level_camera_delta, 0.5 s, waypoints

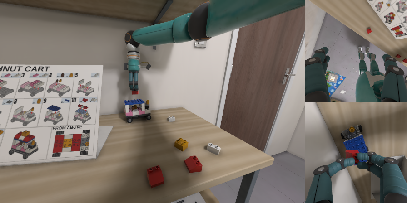R -90 86 525, 1 100 -4, 5 -4 -100, 3, tips 0 -11 129, 12 9 131, -12 9 130. L -405 -104 -7, 0 100 0, 69 0 72, 126, tips 0 75 145, 12 -74 147, -12 -74 147. Base. Head -46 15. Camera 238, 0 27 96, 100 0 0

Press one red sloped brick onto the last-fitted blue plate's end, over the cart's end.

R459521486500460501497t500502500i500497499m500498499 L500500500 B500500500 E500500
